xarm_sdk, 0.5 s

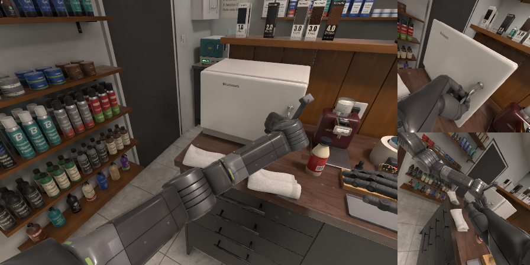R 453 -201 1093, 17 30 -94, 47 81 34, 30, tips 56 104 74, 27 143 97, 4 153 102, -18 144 97, -40 123 85. L 770 13 1114, 80 -41 -44, -46 -89 -2, 0, tips 15 -40 123, 22 -49 124, 4 -53 125, -13 -54 120, -27 -50 110. Base. Head 26 31. Camera 80 37 1457, 76 37 -53, 44 -90 -1
right.set_servo_cartesian([452.5, -201.0, 1093.2, 159.8, -0.1, 150.1])
right.set_gripper_position(263)
right.move_thumb(55.8, 103.7, 74.0)
right.move_index(27.0, 143.3, 97.0)
right.move_middle(4.3, 153.5, 101.8)
right.move_ring(-17.6, 144.5, 97.1)
right.move_little(-40.2, 122.9, 85.0)
left.set_servo_cartesian([770.1, 13.3, 1113.6, -177.2, -63.8, -30.0])
left.set_gripper_position(0)
left.move_thumb(15.2, -39.9, 123.3)
left.move_index(22.4, -48.6, 123.9)
left.move_middle(4.1, -53.1, 124.9)
left.move_ring(-12.7, -54.3, 119.8)
left.move_little(-27.3, -50.0, 109.6)
base.move(0.0, 0.0, 0.0)
head.move(25.9, 31.4)

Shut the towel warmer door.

right.set_servo_cartesian([452.4, -201.2, 1093.1, 159.8, -0.1, 150.1])
right.move_index(26.9, 143.3, 96.6)
right.move_middle(4.3, 153.5, 101.7)
right.move_ring(-17.6, 144.3, 97.3)
right.move_little(-39.8, 122.6, 85.6)
left.set_servo_cartesian([779.6, 11.1, 1114.3, -178.2, -63.9, -27.9])
left.move_thumb(15.8, -60.3, 114.7)
left.move_index(20.1, -38.6, 119.1)
left.move_middle(4.5, -46.2, 121.1)
left.move_ring(-11.7, -51.4, 118.8)
left.move_little(-27.2, -49.9, 109.6)
base.move(0.0, 0.1, 0.0)
